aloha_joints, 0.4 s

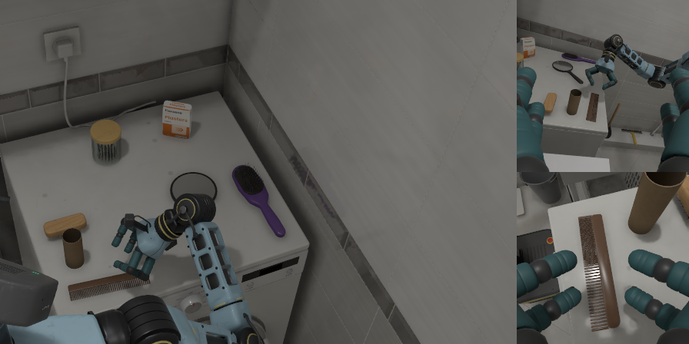R joints -9 40 23 114 -91 97 -153, 392 -290 81, 18 69 -70, 97 -26 -1, 37, tips 19 -27 111, 19 27 111, -19 27 111, -19 -27 111. L joints 40 29 -13 100 -63 81 -121, 465 71 331, -9 -99 -9, -96 6 28, 112, tips 19 66 131, 19 -66 131, -19 -66 131, -19 66 131. Torso joints 701. Camera -547 -11 1521, 56 -35 -75, -42 -90 11
[0.700, 0.506, -0.232, 1.743, -1.097, 1.416, -2.120, 1.00, 0.019, 0.066, 0.131, 0.019, -0.066, 0.131, -0.019, -0.066, 0.131, -0.019, 0.066, 0.131, -0.158, 0.692, 0.393, 1.993, -1.593, 1.692, -2.671, 0.33, 0.019, -0.027, 0.111, 0.019, 0.027, 0.111, -0.019, 0.027, 0.111, -0.019, -0.027, 0.111, 0.701]

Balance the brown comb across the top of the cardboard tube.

[0.700, 0.506, -0.232, 1.744, -1.096, 1.416, -2.120, 1.00, 0.019, 0.066, 0.131, 0.019, -0.066, 0.131, -0.019, -0.066, 0.131, -0.019, 0.066, 0.131, -0.117, 0.713, 0.226, 1.941, -1.652, 1.673, -2.801, 0.34, 0.019, -0.027, 0.111, 0.019, 0.027, 0.111, -0.019, 0.027, 0.111, -0.019, -0.027, 0.111, 0.701]
